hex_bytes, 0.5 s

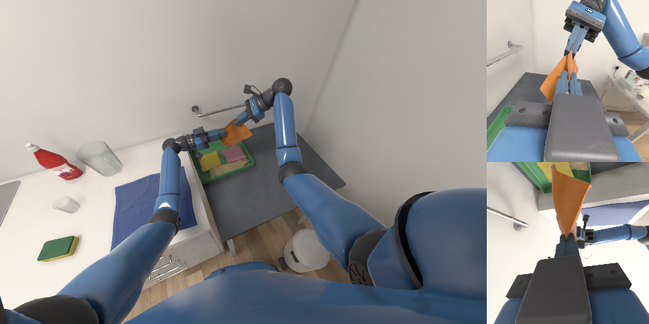R -26 453 575, -75 67 0, 17 19 -97, 3. L -95 491 551, 94 -7 34, 34 0 -94, 6. Base. Head -10 52. Camera 1596, 0 79 61, 100 0 0

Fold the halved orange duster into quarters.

800800800800800800F438008008007FF80580BFFF800800800800800
